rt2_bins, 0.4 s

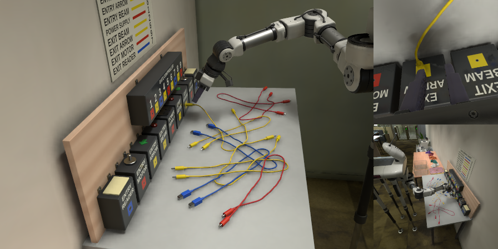R 809 -189 91, 52 1 -86, -2 100 0, 28. Base. Camera 516 1052 643, 24 -85 -47, -97 -23 -8

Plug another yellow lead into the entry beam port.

0 114 205 130 128 125 138 191 128 128 128
